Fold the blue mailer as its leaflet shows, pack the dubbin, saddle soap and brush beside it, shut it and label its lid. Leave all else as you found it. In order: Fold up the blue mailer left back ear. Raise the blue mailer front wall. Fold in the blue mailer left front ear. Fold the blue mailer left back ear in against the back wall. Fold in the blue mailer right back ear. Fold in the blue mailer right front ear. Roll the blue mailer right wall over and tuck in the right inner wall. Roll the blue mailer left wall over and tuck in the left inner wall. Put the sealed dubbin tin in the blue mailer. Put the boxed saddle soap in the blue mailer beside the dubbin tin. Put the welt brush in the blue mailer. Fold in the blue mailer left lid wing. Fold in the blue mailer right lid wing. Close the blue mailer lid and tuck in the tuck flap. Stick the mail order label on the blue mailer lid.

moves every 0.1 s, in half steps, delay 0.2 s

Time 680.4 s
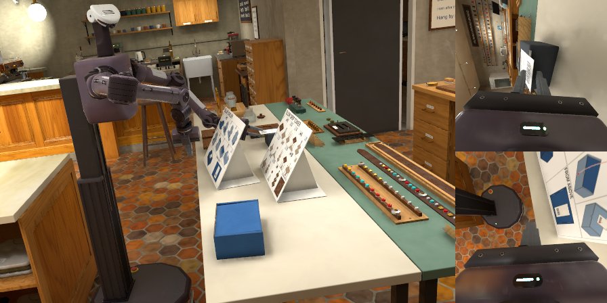C517 R444632680501594534600500498000e406543596 L530650804595531506469595498021e418571823

L498498499500500500479
hold
hold
hold
hold
hold
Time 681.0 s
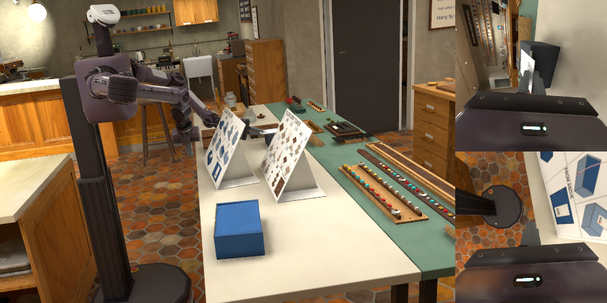C517 R444632680501594534600499499000e406543596 L531648804595530506470595497002e419570823

L494512499
L491508499
L487500499
L478484498
L465466495
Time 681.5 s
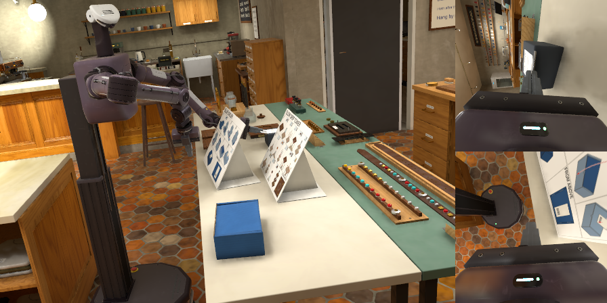C517 R444632680501594534600500498000e406543597 L531648804596529506471596498000e419571823

L442444495
L432432496e459454548
L426442495500504500500e454458545
L423456493500508500500
L416470496500512500500e428480541
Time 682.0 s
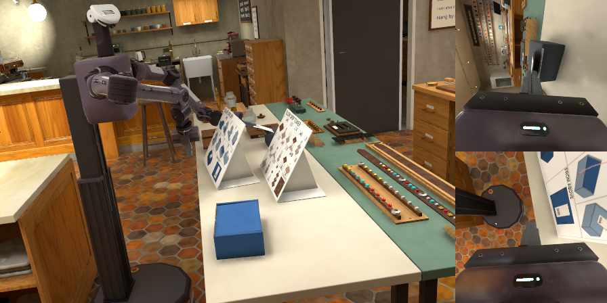C517 R444632680501594534600499499000e406543596 L520638803595531506469595498000e411562833

L409480496501516498500
L404484496501518498500
L403486495500518500500
L405486494498518499500
L405488494498518499500
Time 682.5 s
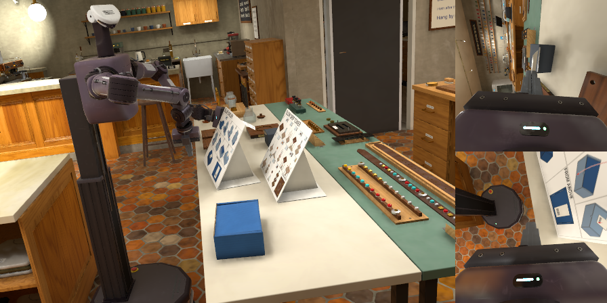C517 R444632680501594534600500499000e406543596 L495629802595531493469595502000e387554846

L407486495501518498500
L407486495501518498500
L405488494500518500500
Re502500501 L405488494500518500500e438460498
Re500500500 L405486494500518500500e448456494
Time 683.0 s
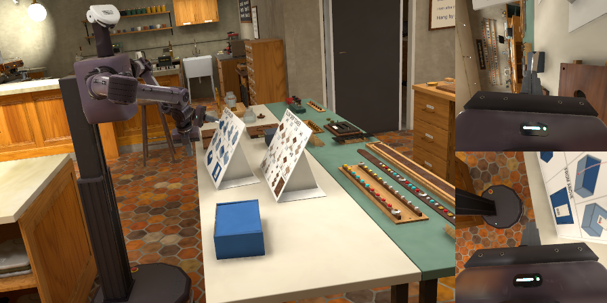C517 R444632680501594534600500498000e406543597 L471626801593531479470595507000e370548849

L405486494500516500500
L405488494500516500500
L407486495498518499500
L405488494498518499500
L413488494500516500500
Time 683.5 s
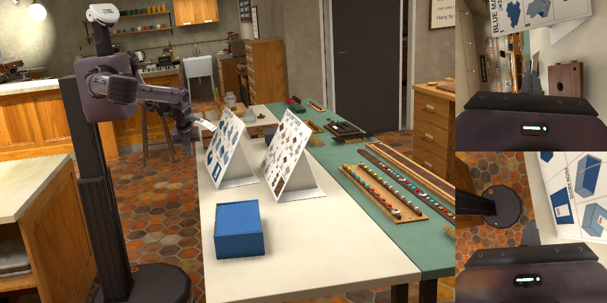C517 R444632680501594534600500498000e407543597 L445623801588531465471595512000e354536847

L447492496500510500500
hold
L498500499
hold
hold
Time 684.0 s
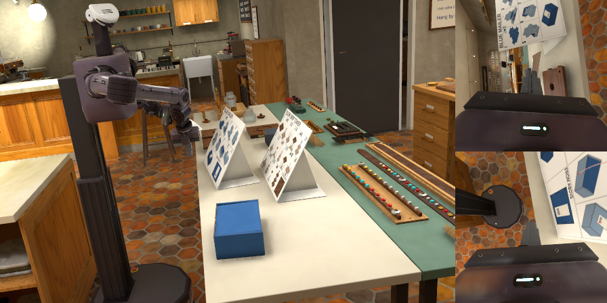C517 R444632680501594534600500498000e407543597 L428621800584531455472595514000e347527844

B500497500
B501491500
B501484500
B502478500
B502472500
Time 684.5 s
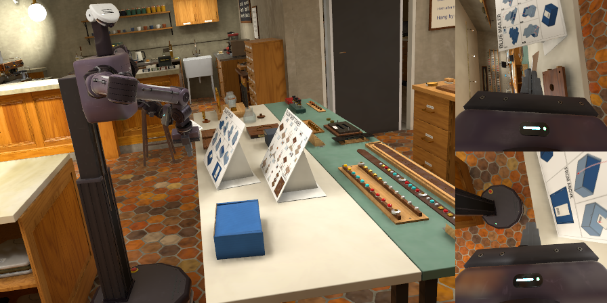C517 R444632680501594534600500499000e407543595 L428621799584531455472595514000e347527842

B503467500
B503461500
B504456500
B504452500
B504448500
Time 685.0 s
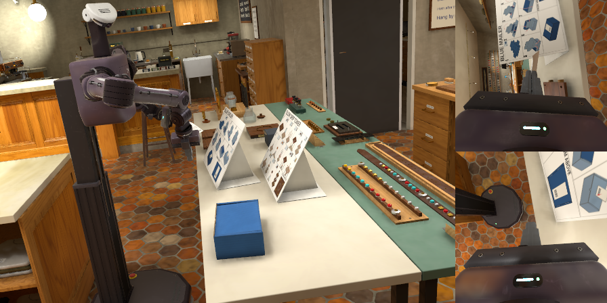C517 R446632663501594534600500498000e408543579 L430621782584531455472595514000e349527826

B505443500
B505440500
B505437500
B505435499
B506433499
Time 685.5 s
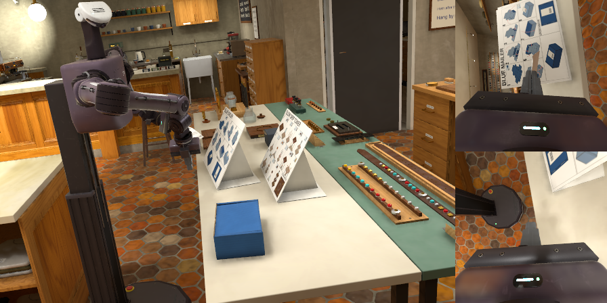C517 R448632633501594534600500499000e410543549 L432621753584531455472595514000e351527797

B506432500
B506431501
B506431500
B505432499
B505433500
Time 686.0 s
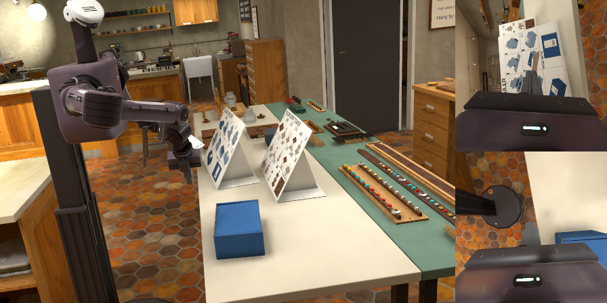C517 R451632596501594534600500498000e413543512 L435621716584531455472595514000e354527760

B506435500
B506437500
B505440500
B504443500
B504446500
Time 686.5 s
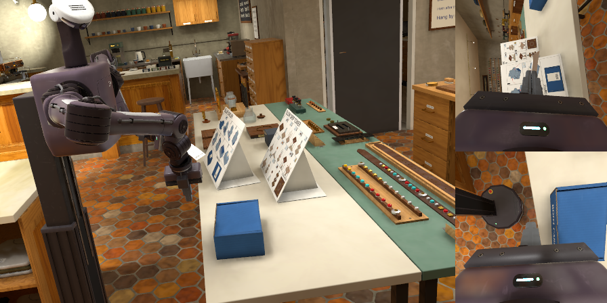C517 R453632559501594534600500498000e416543476 L438621679584531455472595514000e357527723

B504451500
B504456500
B503461500
B503466500
B502472500
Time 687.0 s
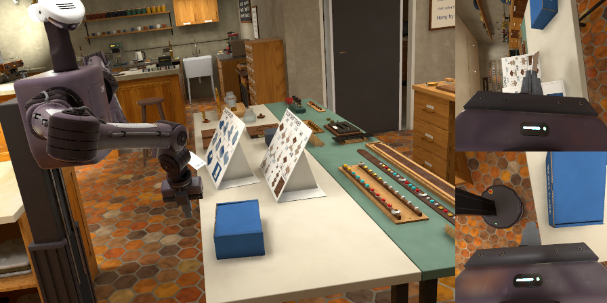C517 R456632530501594535600500498000e418543447 L440621650584531455472595514000e359527694

B502477500
B501484500
B501490500
hold
hold
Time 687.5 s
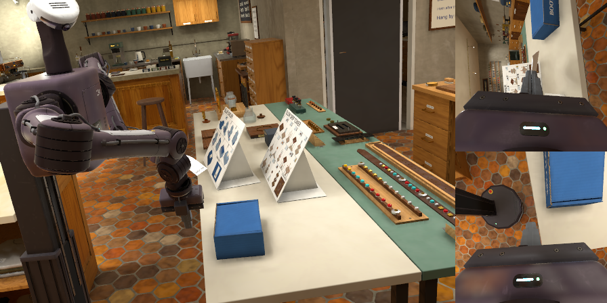C517 R457632516501594535600500498000e419543432 L441621635584531455472595514000e360527680

hold
hold
hold
hold
R518502509 L520504456499494497500e535528516
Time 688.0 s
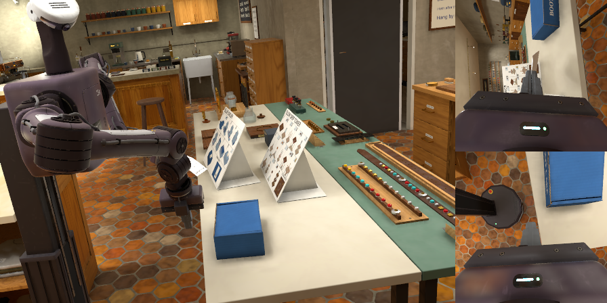C517 R457632516501594534600500498000e419543432 L441621635584531455472595514000e360527679

R539504521497500501500 L541510417499488495500e580564530
R550506526496500500500 L551514405499484495500e604590528
R550506526496500500500 L553514406499482495500
R545504525 L548512405499484495500
R544502524498500499500 L545512403499484495500e593630477
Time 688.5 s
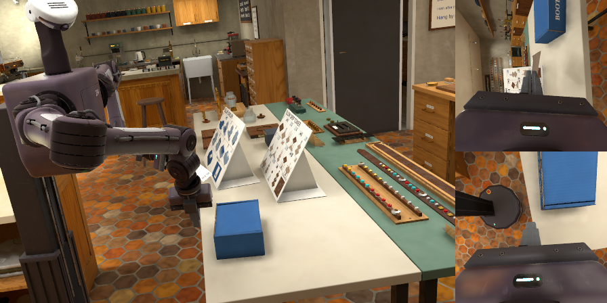C517 R464633519501594533600500498000e426543437 L448623621588528461474596512000e374539683

R542502523496500500500 L543510402500484493500e576636460
R544504524 L544512400499484495500e554638442
R545504525498500499500 L548512403499484495500e535634427
R545506525497500498500 L548512403499484495500e512630414
R547504524496500500500 L548510403499484495500e495622401
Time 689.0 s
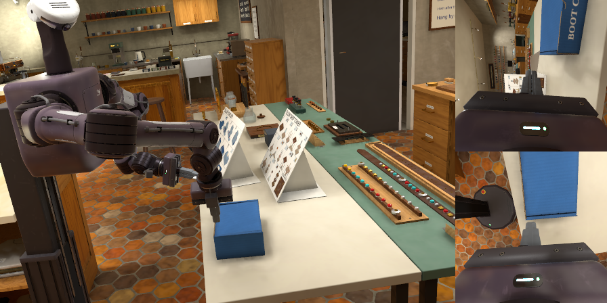C517 R477634526500596530600500498000e438543447 L462627595594523475478597507000e396575675

R545504523 L545510403499486495500e484612387
R544504524497500501500 L545512403500486493500e477600376
R545504525496500500500 L545512403500486493500e469586362
R547504526497500498500 L537520401499486495500e462568351
R542506528497500498500 L526528408499486495500e460548354
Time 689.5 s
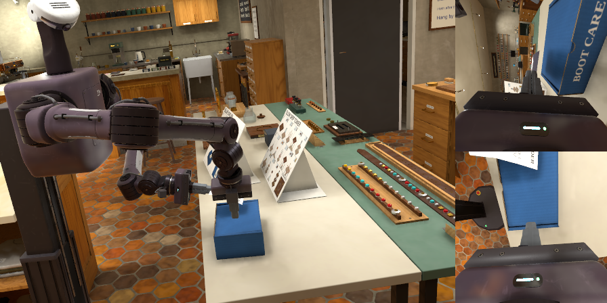C517 R491636533500596527600501499000e446543460 L475631569598518489483598503000e394607647

R525510536 L508536441e463524403
R506516548 L495538478e477508460
R496520556 L490530497499502497500
R496522556 L492520502
R498528541 L495516501
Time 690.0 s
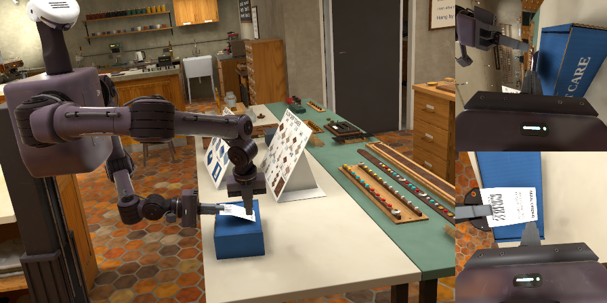C517 R500639541500597525600500499000e452545474 L481639550599515499485599501000e384618618

R498532522 L496516500
R498526508
R499514502 L497502498
R497508501
R497506501
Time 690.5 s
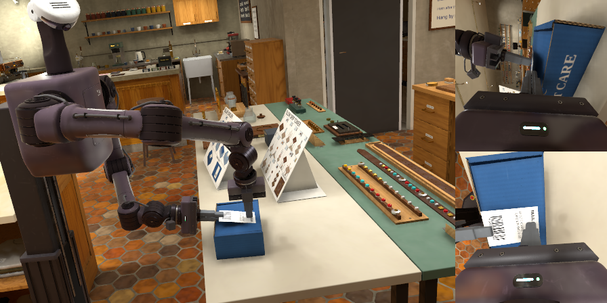C517 R500647551500597524600500499000e454550482 L480644551599514499486599501000e383618617

R497506501
hold
hold
L498498499500500500512
hold
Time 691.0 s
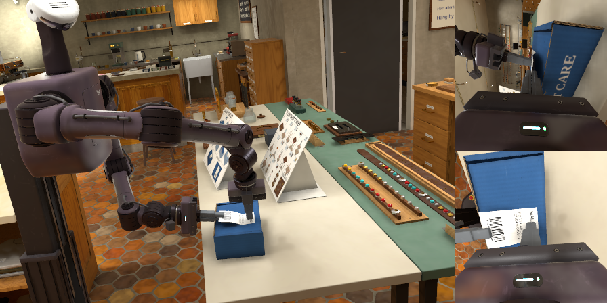C517 R500648551501597524600500499000e454551482 L480644551599514499486599501000e383618617

hold
hold
hold
hold
L495496501
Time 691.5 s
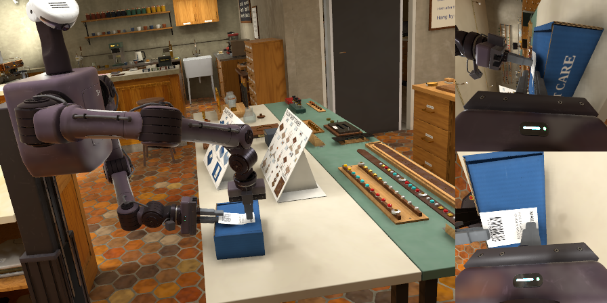C517 R500648551501597524600500499000e454551483 L480644550599514499486599501012e383618617

L487492502
L476492502
L467492501
L455488501
L443484501e447496503
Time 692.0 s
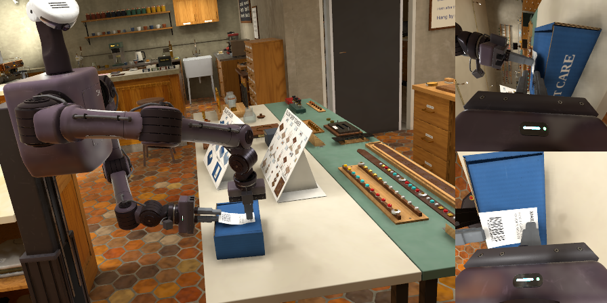C517 R500648551501597524600500499000e454551483 L477643550599514499486599501012e382618618

R491498499 L446476519500500500538e440492517
R482482499 L464468551e461488549
R469476500 L479464574e481482573
R456488504 L483462578e474474573
R455504501 L480464579e466468568
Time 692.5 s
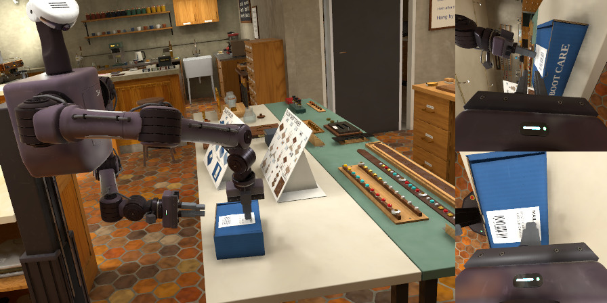C517 R498647550500597524600500499000e454550481 L465638555599514499486599501012e370616624

R472512499499500497500 L478462578e474464571
R491514499500500496500 L484470558
R498516499500500496500 L493486526
R497512498
R497506498501500498500
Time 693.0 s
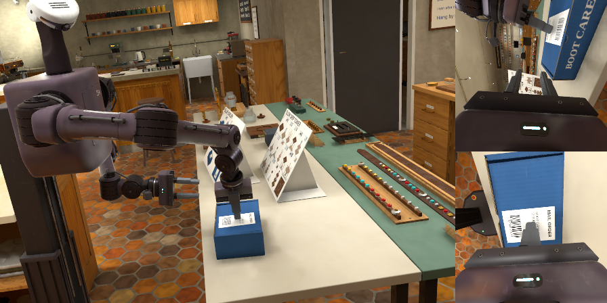C517 R490647551502597524600498499000e453551476 L461628576599514498486599501046e364608644

R497498498
R497482498
R498474499500500500540
R498484499500500500540
R497494501500500500540e503492507
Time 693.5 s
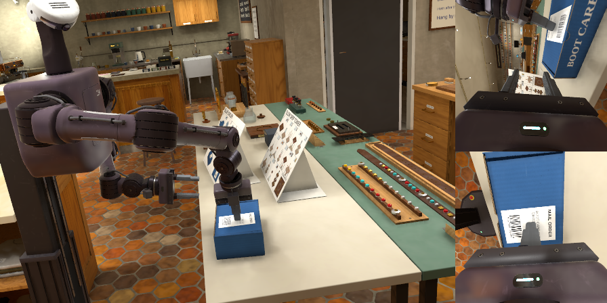C517 R490647551504597525600496499000e452551475 L461628576599514499486599501050e364607644

R497498501500500500540
R497498501500500500540
R498500499500500500540
R498500499500500500533
hold
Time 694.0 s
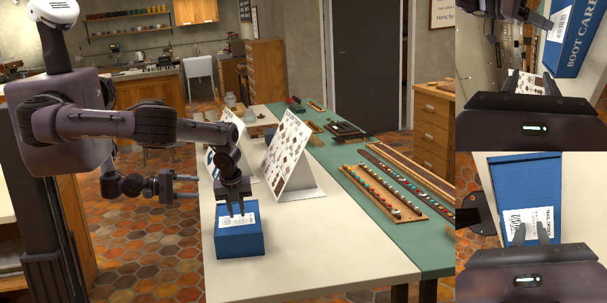C517 R490645551504597524600496499031e452549475 L461628576599514499486599501050e364607644

hold
hold
R498502499
R498510499
R497518501
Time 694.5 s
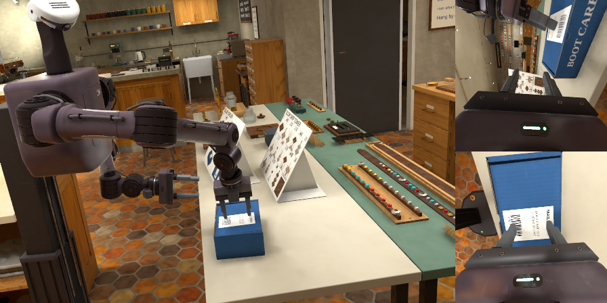C517 R490645551504597524600497499064e453549475 L461628576599514499486599501050e364607644

R497520501
R498514499
hold
R499496497 L500500500
R499474497
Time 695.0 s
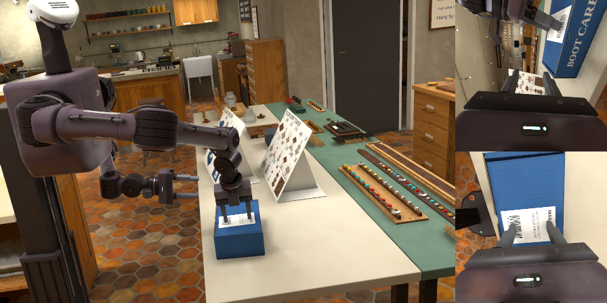C517 R490648551504597525600497499064e453551476 L461628576599514499486599501050e364607644

R493452481
R478442447
R467444419
R466444414e463464419 Le502500501
R468446415e457464420
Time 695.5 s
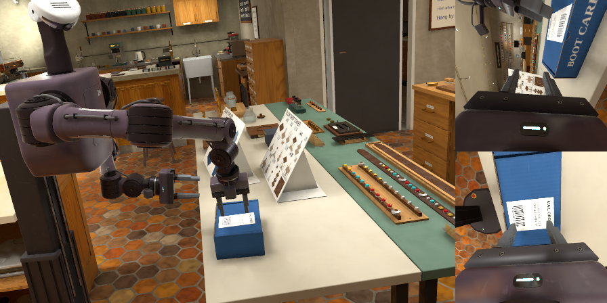C517 R487637541504597524600496498064e448545464 L461628576599514499486599501050e364607644

R469448416e451470423
R476460436e459478445
R486480473
hold
hold
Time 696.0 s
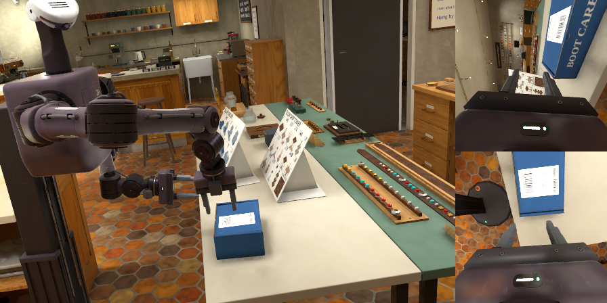C517 R480626523504597525600496498064e438538448 L461628576599514499486599501050e364607644

hold
R497500501
hold
L496500502
L495500504
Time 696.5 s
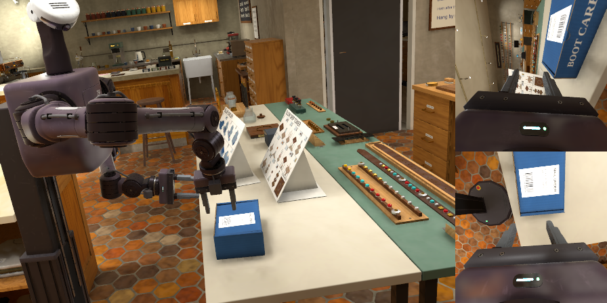C517 R480626524504597525600497499064e438538448 L461628576599514499486599501050e364608644

hold
hold
hold
hold
hold
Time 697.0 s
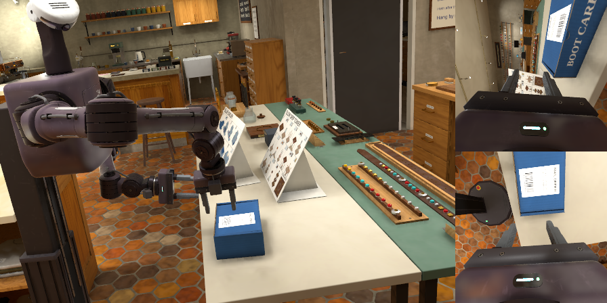C517 R480626524504597525600497499064e438538448 L461628577599514499486599501050e364607644

hold
hold
hold
hold
hold
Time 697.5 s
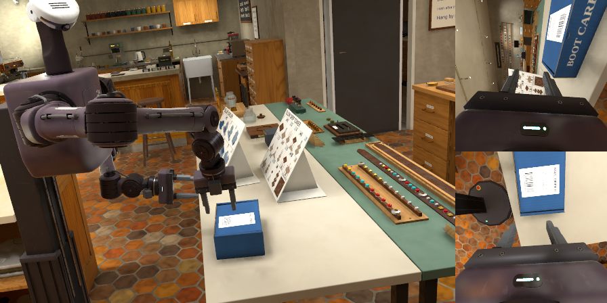C517 R480626524504597525600497499064e438538448 L461628577599514499486599501050e364607644

done
